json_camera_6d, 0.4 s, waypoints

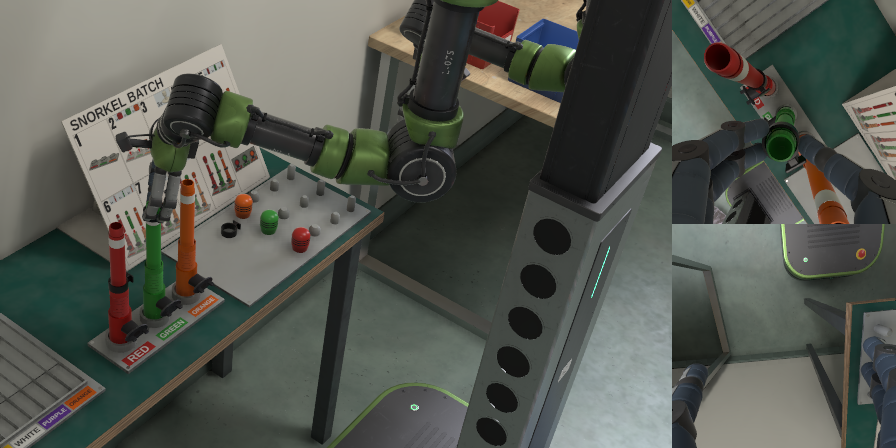R 186 -241 2022, -10 78 61, -59 44 -67, 126, tips 0 -75 146, 12 74 147, -12 74 147. L -294 -29 1561, -31 81 50, -25 -58 78, 24, tips 0 20 145, 12 -21 146, -12 -21 147. Base. Camera 1984, 10 -78 -62
{"right": {"position": [0.186, -0.241, 2.022], "rotation": [0.797, 0.434, -0.420, -0.595, 0.444, -0.670], "gripper": 0.126, "thumb": [0.000, -0.075, 0.146], "index": [0.012, 0.074, 0.147], "middle": [-0.012, 0.074, 0.147]}, "left": {"position": [-0.294, -0.029, 1.561], "rotation": [-0.915, -0.117, -0.385, -0.253, -0.577, 0.777], "gripper": 0.024, "thumb": [0.000, 0.020, 0.145], "index": [0.012, -0.021, 0.146], "middle": [-0.012, -0.021, 0.147]}, "base": [0.000, 0.000, 0.000]}

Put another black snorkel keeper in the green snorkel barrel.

{"right": {"position": [0.186, -0.241, 2.022], "rotation": [0.797, 0.434, -0.420, -0.595, 0.444, -0.670], "gripper": 0.126, "thumb": [0.000, -0.075, 0.146], "index": [0.012, 0.074, 0.147], "middle": [-0.012, 0.074, 0.147]}, "left": {"position": [-0.298, 0.017, 1.596], "rotation": [-0.871, -0.171, -0.461, -0.237, -0.675, 0.699], "gripper": 0.009, "thumb": [0.000, 0.013, 0.143], "index": [0.012, -0.016, 0.145], "middle": [-0.012, -0.014, 0.145]}, "base": [0.000, 0.000, 0.000]}
